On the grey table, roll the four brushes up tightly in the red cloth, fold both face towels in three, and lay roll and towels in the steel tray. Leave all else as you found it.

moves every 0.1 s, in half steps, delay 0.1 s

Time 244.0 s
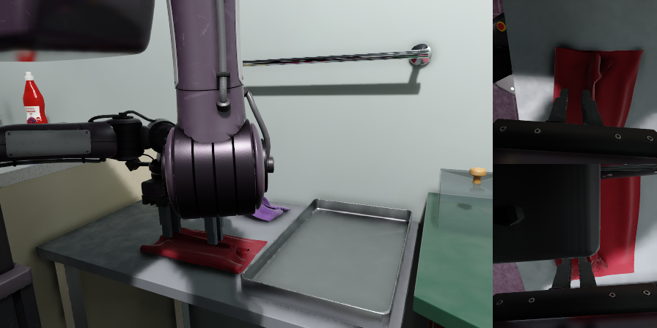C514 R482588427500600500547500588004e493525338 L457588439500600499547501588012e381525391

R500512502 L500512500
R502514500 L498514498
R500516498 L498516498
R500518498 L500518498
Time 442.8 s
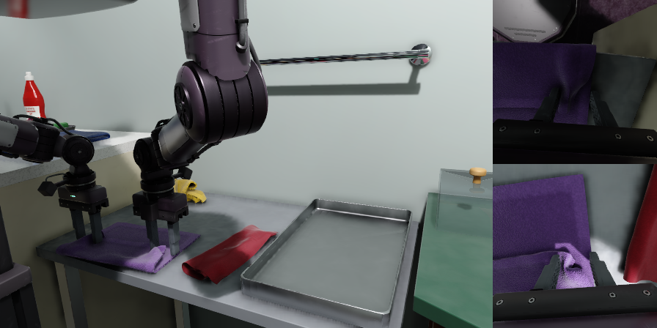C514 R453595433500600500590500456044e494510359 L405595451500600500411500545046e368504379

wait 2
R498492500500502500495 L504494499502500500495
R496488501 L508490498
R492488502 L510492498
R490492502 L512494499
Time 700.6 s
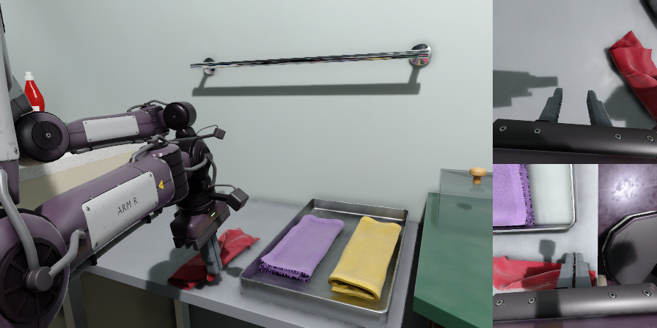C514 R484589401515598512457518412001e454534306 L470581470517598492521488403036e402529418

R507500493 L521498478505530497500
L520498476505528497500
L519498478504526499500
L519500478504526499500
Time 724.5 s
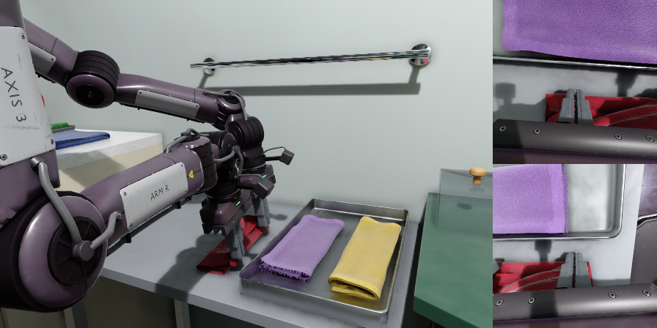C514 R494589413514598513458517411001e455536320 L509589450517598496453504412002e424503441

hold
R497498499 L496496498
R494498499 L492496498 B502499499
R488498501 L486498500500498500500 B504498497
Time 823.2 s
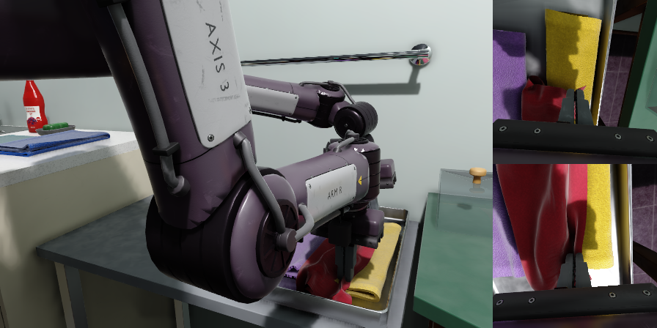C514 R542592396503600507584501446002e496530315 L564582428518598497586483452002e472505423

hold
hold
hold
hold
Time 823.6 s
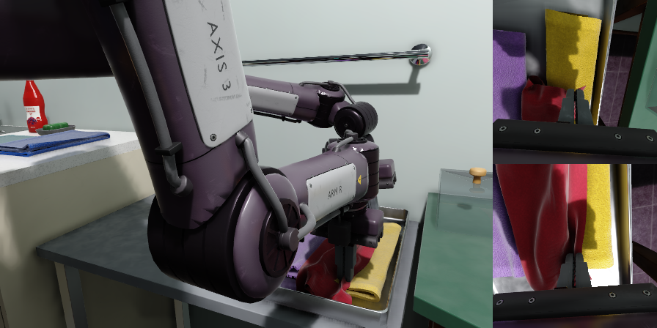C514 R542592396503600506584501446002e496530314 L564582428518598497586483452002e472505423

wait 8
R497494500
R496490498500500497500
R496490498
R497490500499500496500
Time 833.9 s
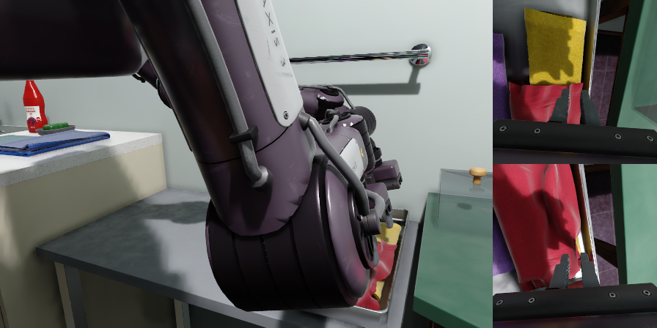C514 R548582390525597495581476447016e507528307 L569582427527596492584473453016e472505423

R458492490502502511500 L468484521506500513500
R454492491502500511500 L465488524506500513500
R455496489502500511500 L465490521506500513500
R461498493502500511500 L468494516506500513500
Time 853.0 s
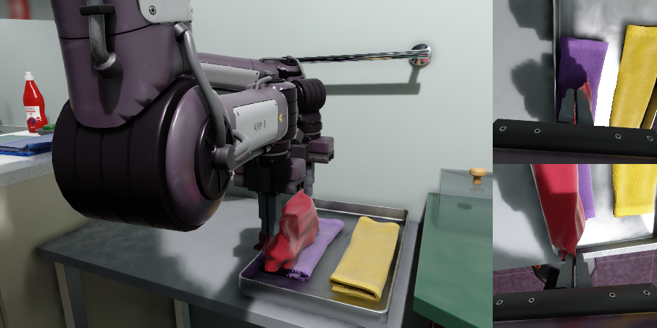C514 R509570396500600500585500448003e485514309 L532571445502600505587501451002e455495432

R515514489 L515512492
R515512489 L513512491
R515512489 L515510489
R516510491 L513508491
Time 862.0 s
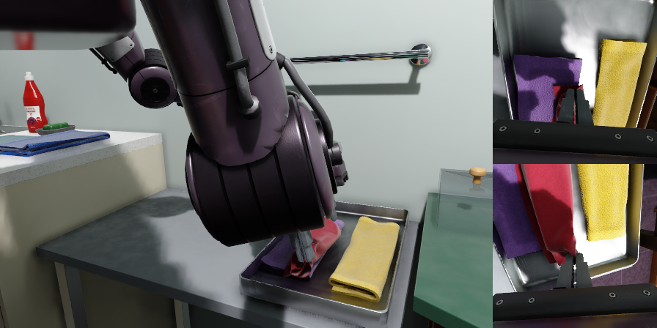C514 R525584397523597488582474450003e503520314 L547587446524597492584475452002e456503432

R500498497 L499498496
R500498497 L499498496
hold
hold
R512500492 L510496493
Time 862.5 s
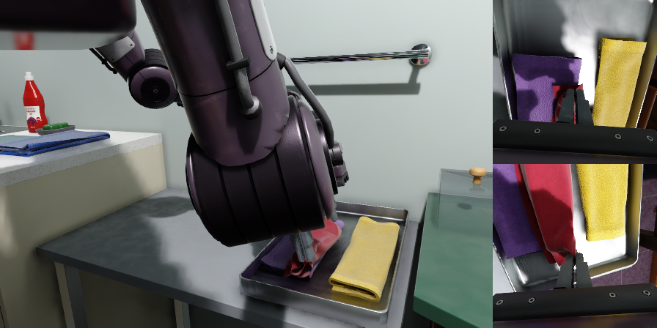C514 R525583397523597488582474450003e503520314 L547587446524597492584475452002e456503432

R520500487501500501500 L522496488
R522498485 L523496487501500501500
R518498487501500501500 L519498488
R515500489 L515496489503500500500
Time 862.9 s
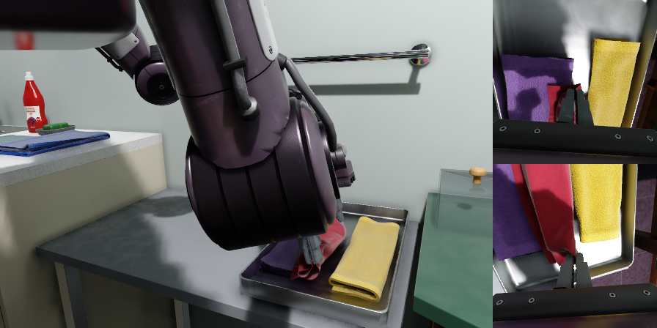C514 R529584395522597489583475449003e503520312 L551587444524597492584476452002e460501431

R509502492501500501500 L509498492
R506504495 L506500495
R502506496501500501500 L504502496501500501500
R500508497 L503504497
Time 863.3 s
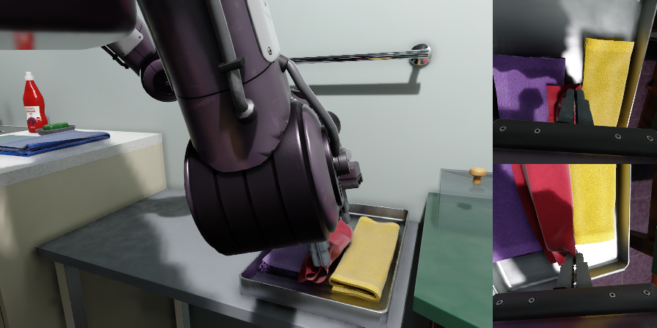C514 R531584394521597490583477449003e503520311 L553587443523597494584476452002e463500429

R500510497501500501500 L500508497501500501500
R501510499 L499510496
R499508499 L499508499
R497508500 L497506500
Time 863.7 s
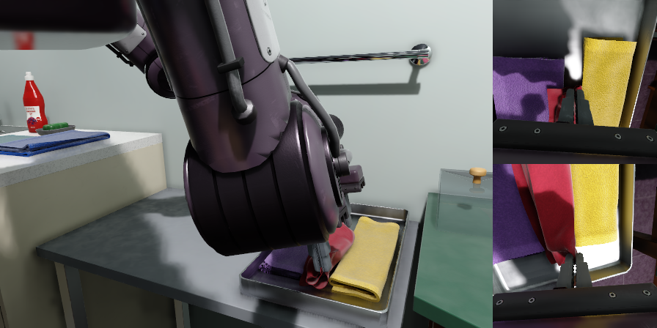C514 R532587393520598490583478449003e503520311 L555589442522597494585478452002e466499428

R497510500 L497506497500500500500
R497510500 L496508498
R494508500 L496508498
hold
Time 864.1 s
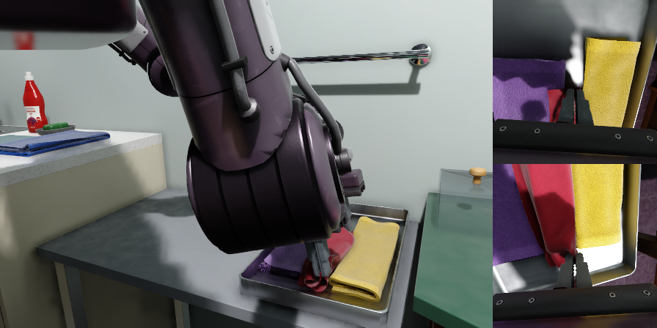C514 R531589394520598490583478449003e504520312 L555591443522597494585478452002e467498427

hold
hold
hold
hold
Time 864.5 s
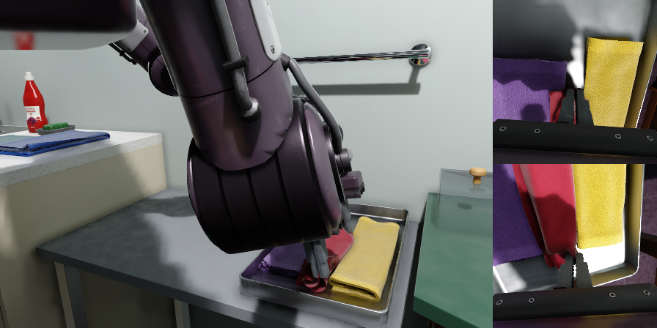C514 R531590394520598490583478449003e504520312 L554592443522597494585478452002e468498427

hold
hold
L496496498
hold
hold
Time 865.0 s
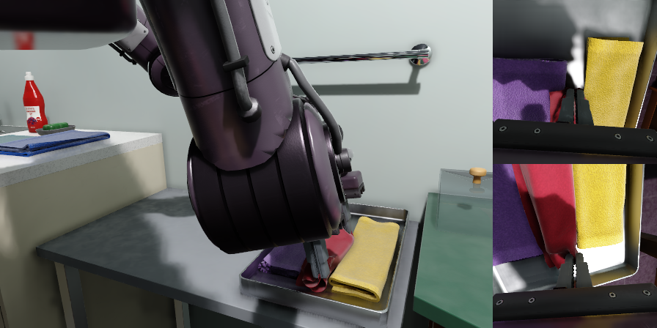C514 R531590394520598490583478449003e504520312 L554592443522597494585478452002e468498427

hold
R500496500 L497494497
R501490499 L497490497
R500488497 L497488497
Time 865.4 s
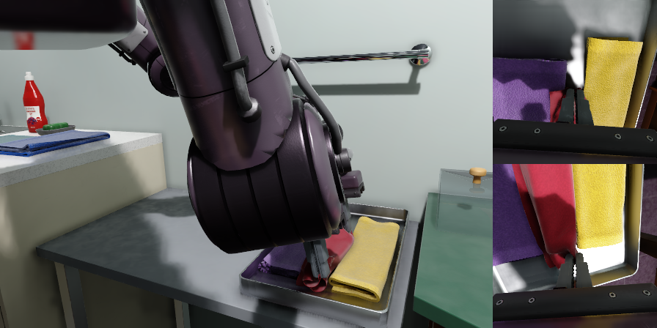C514 R531589394520598490583478449003e504520312 L554591443522597494585478452002e467498427

R500490497 L497488497
R500490497 L499488499
R501488499500502500500 L499490499
R500488497 L500488497
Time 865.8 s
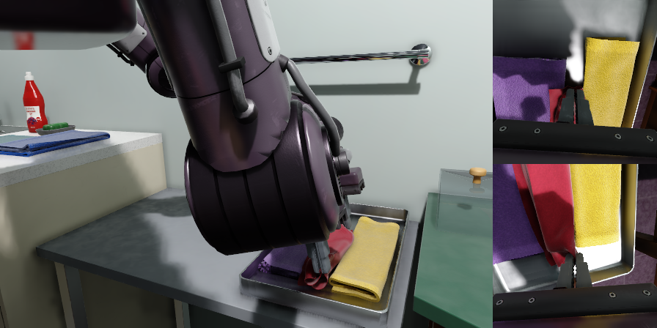C514 R531587394520598491583478449003e503520311 L554590443522597494585478452002e466498428

R500490497 L497488497
R500494497 L497492497
hold
hold
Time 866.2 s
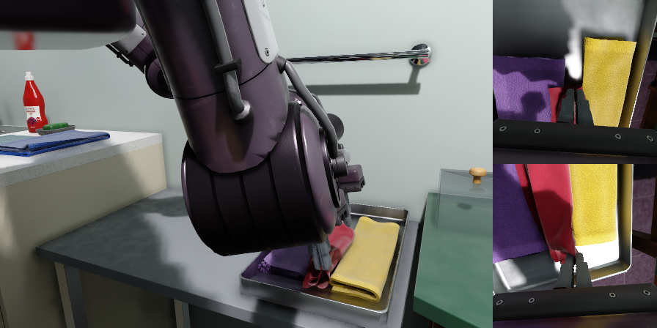C514 R531586393520598490583478448003e503520311 L554588442522597494585478452002e466499428

hold
R499504499
R497510500
R497514500
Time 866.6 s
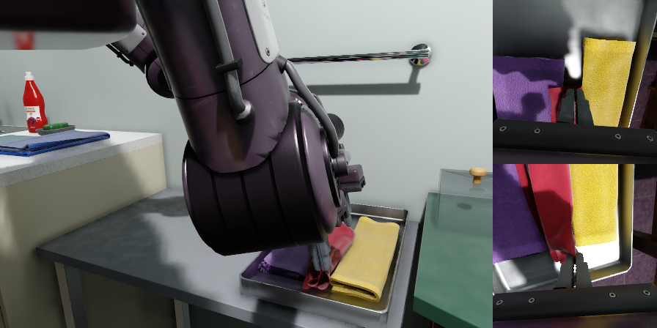C514 R531586393520598490583478448003e503520311 L554588442522597494585478452002e466499428

R497512500
R497508500
R499506499500500500512
hold
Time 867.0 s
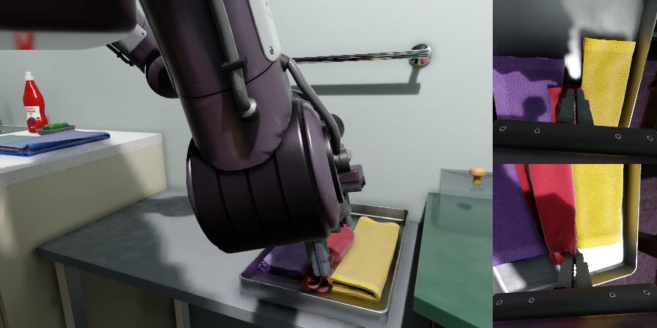C514 R531589394520598490583478448003e503520312 L555588442522597494585478452002e466499428

hold
hold
hold
hold
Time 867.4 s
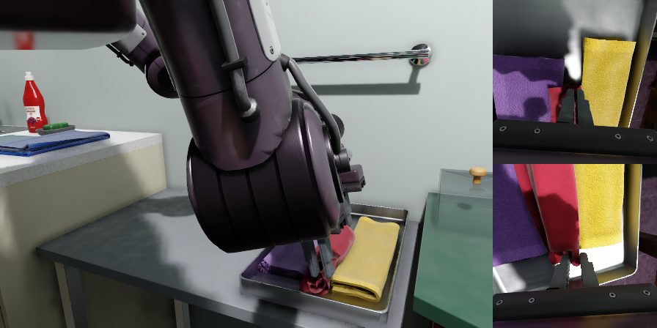C514 R531589394520598490583478448015e503520312 L554588442522597494585478452002e466499428

R499498499
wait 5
R499498499
R499492499
R499484499
R499474499
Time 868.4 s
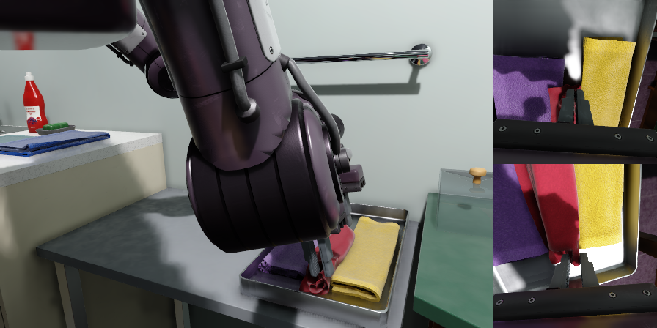C514 R531589394520598490583478448015e503520312 L554588442522597494585478452002e466499428

R497468500
R497470500
R498474504503500500509
R496480522507498502500
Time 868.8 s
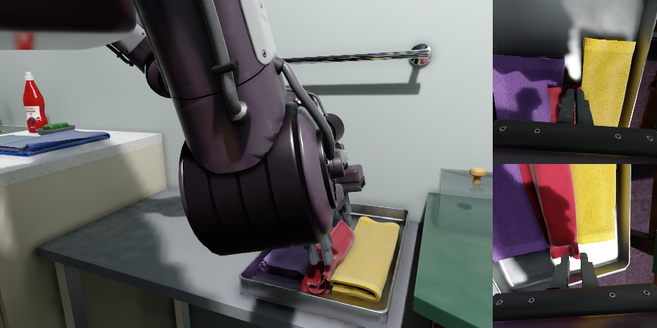C514 R531583394520598490583478448015e502520311 L554588442522597494585478452002e466499428

R494484544513496502500
R493490561517496504500
R494494568517496504500
R497498559510498502500
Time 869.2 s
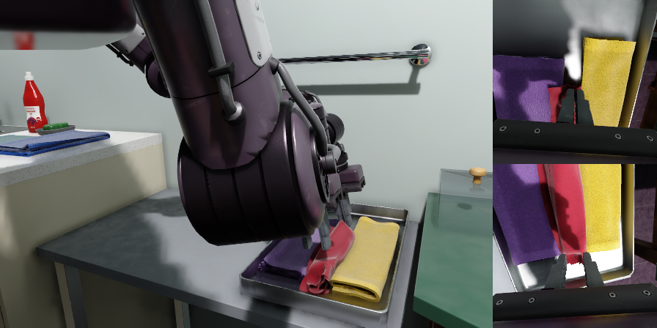C514 R530580403518598499584484448024e502520315 L554588442522597494585478452002e466499428

R499502547
R501508537
R503514533
R503520527
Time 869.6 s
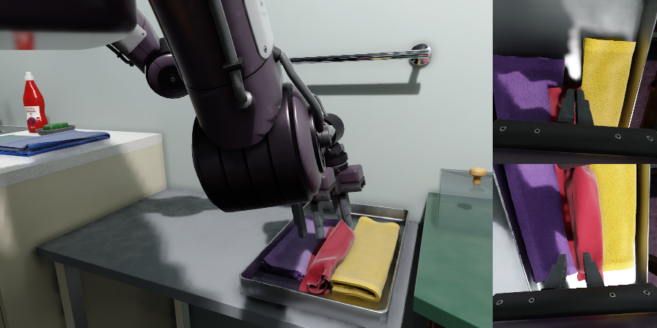C514 R530581414517599503585487449024e503517324 L555588442522597494585478452002e466499428

R503522521
R502514511
hold
hold
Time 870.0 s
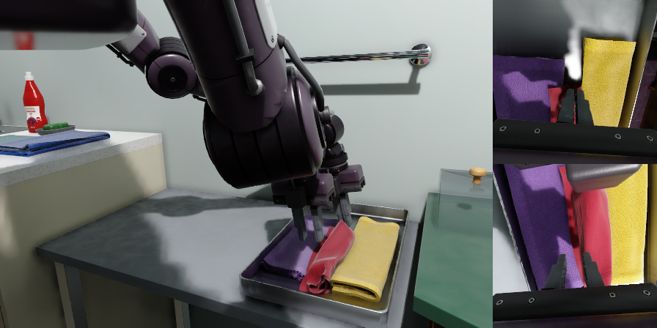C514 R531585419517599503585487448024e504514330 L554588443522597494585478452002e466499428

hold
hold
hold
Re508492506
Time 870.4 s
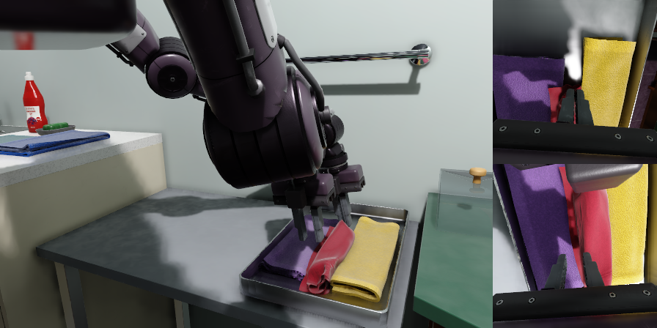C514 R531585419517598503585487449024e504514330 L554588442522597494585478452002e466499428

Re515490508
Re519488509
Re518488511
R499500499501500501510
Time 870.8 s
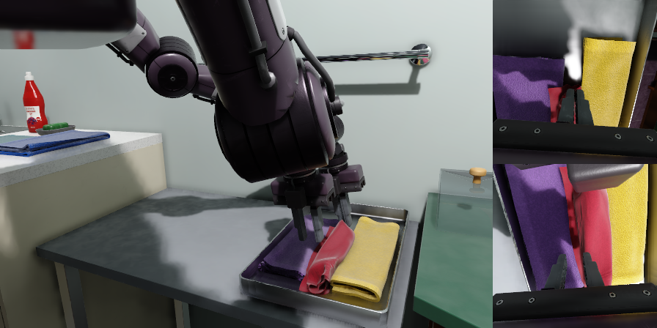C514 R531585419517598503585487449024e507513331 L554588442522597494585478452002e466498428

R493502501501498504500e506492513
R487506504501498510500
R488508505501498510500
R490508504501498510500
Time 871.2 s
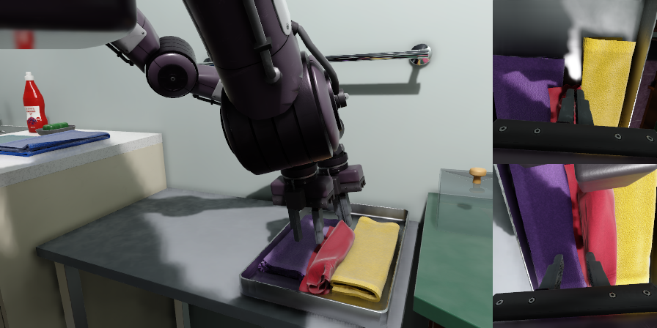C514 R529586420512599504586491449034e508512332 L554588442522597494585478452002e466498428

R494508503501498510500
R496508501501498507500
R496510501
R497512500
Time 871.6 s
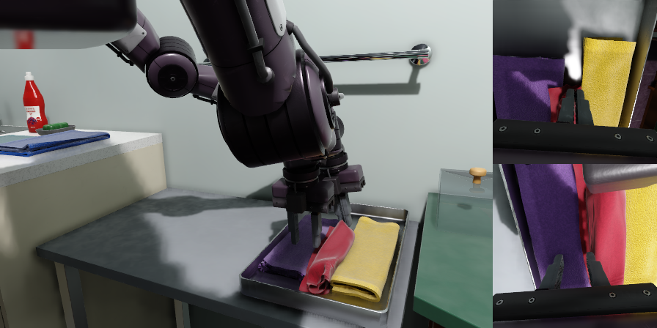C514 R528588421507600505587497451034e507511335 L554588442522597494585478452002e466498428

R499512499
R499510499
R499508499
R499506499
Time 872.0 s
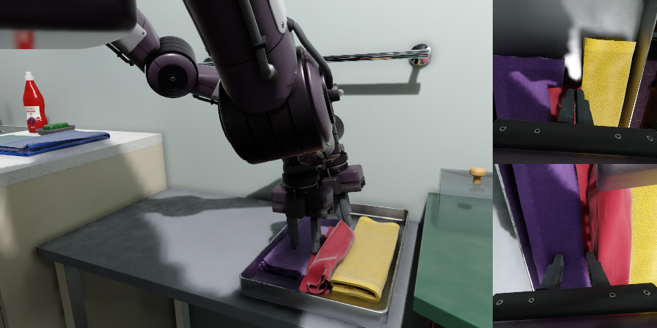C514 R528591422507600505587497451034e507510336 L554588442522597494585478452002e466498428

R500506497
R500504497
R500502494
R499500496
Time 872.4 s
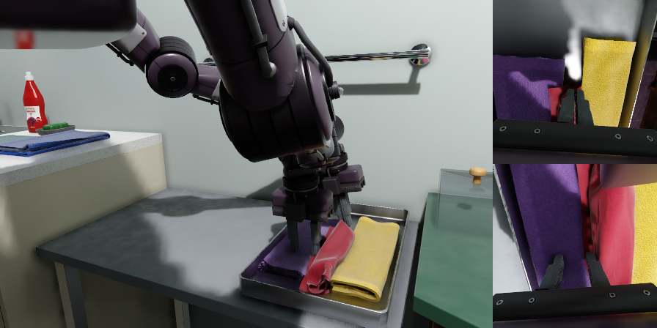C514 R528593422507600505587497451034e508510336 L554588443522597494585478452002e466498428

R500500497
hold
R500498497
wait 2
R499500496501500501500
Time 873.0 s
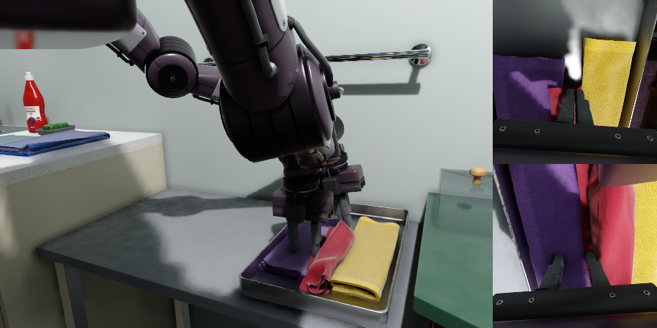C514 R528593421507600505587497451034e508510336 L554588443522597494585478452002e466498428

R499502496
hold
R499500499500498500500
R499498499500498500495
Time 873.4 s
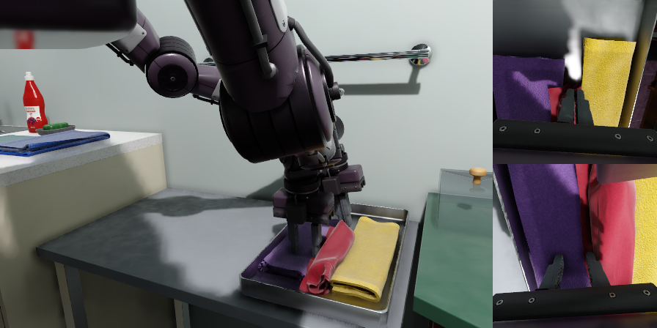C514 R528594421506600505587497451034e508510336 L554588442522597494585478452002e466498428

hold
R499498496
hold
hold
hold
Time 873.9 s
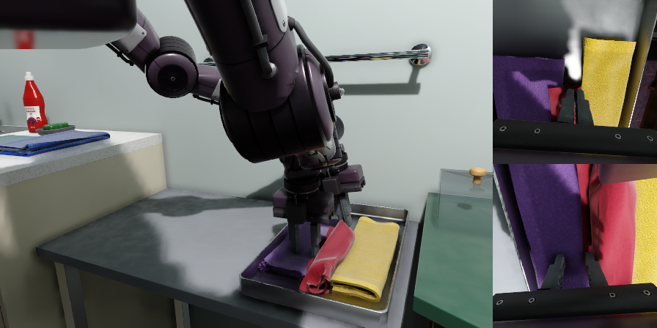C514 R528594421506600505587497451029e508510336 L554588442522597494585478452002e466498428

R499498499500500500495
hold
R496498498500500500494
R494498500
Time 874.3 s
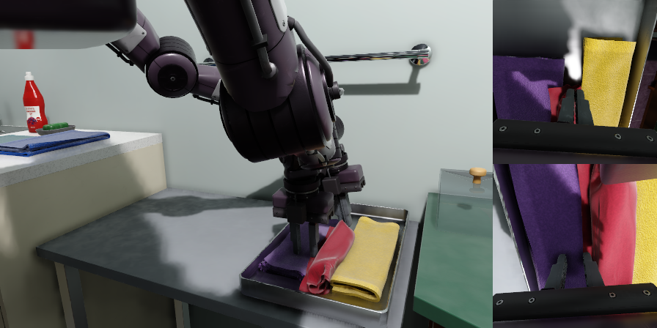C514 R528594421506600505587497451024e508510336 L554588442522597494585478452002e466498428

R493498501500500500495
R493498501e508492512
R494498500500500500497e511490512
R496498498e507490510
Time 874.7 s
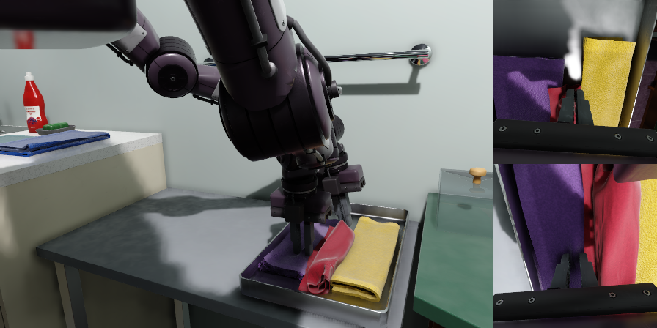C514 R527593422506600505587497451014e508509337 L554588442522597494585478452002e466499428

R494500500e504490510
R494500500e504492510
R496498498
hold
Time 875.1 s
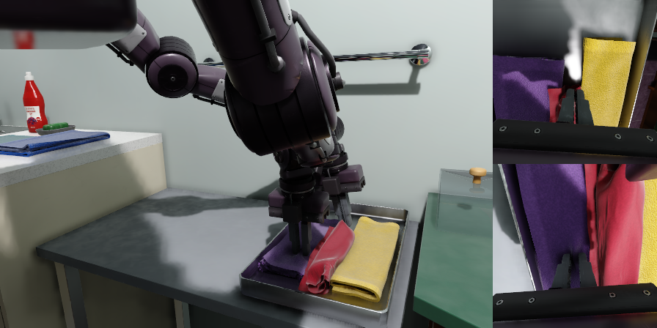C514 R526594422506600505587497451011e509508338 L555588442522597494585478452002e466498428

hold
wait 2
Re508490509
Re515484513
R499494499499500499500
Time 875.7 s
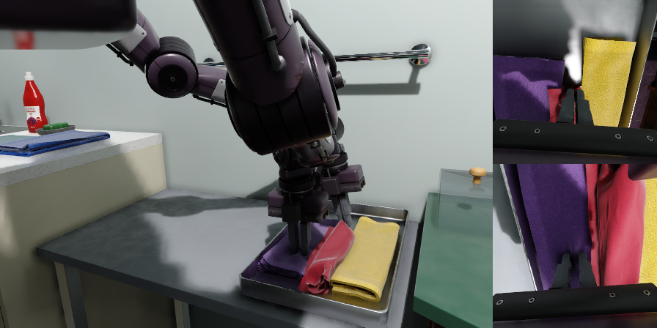C514 R526594422506600505587497451011e509508338 L554588442522597494585478452002e466498428

R500486497496502496500
R499480499496502493500
R497482497495500491500
R500486497495500494513
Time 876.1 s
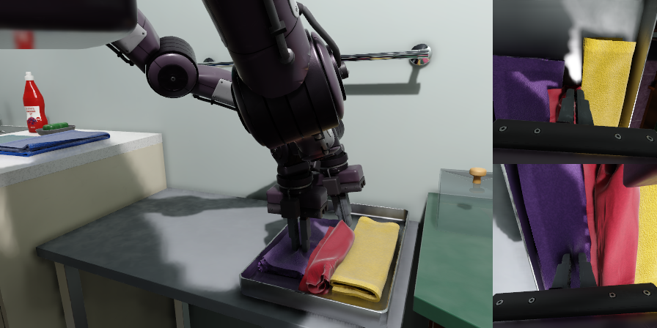C514 R526591423509600503587494451011e510507339 L555588443522597494585478452002e466498428

R503488497
R506492495
R507494493
R510496493
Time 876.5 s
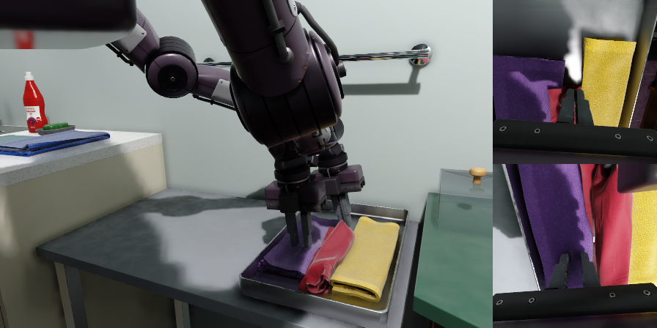C514 R527589422511599500587490451024e510506340 L554588443522597494585478452002e466498428

R510498493
R507500493
R506502495
R504504496
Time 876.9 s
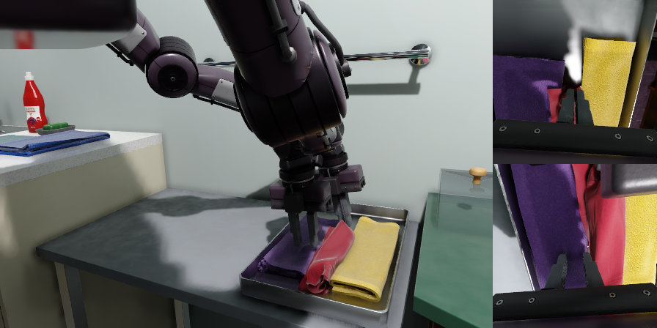C514 R529589421511599500587490451024e511506339 L554588442522597494585478452002e466498428

R503504494
R502504496
R502506496
R500506497
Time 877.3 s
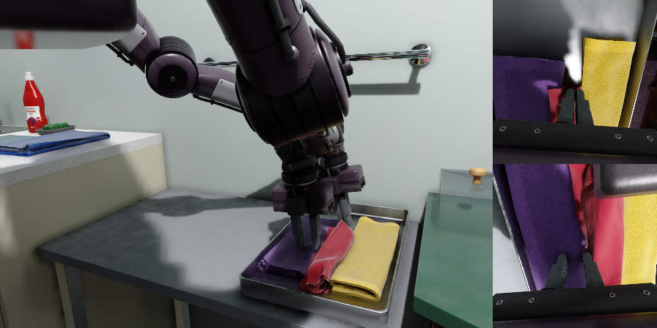C514 R530590421511599500587490451024e511506339 L554588443522597494585478452002e466498428

R500508497
R500506497
hold
hold
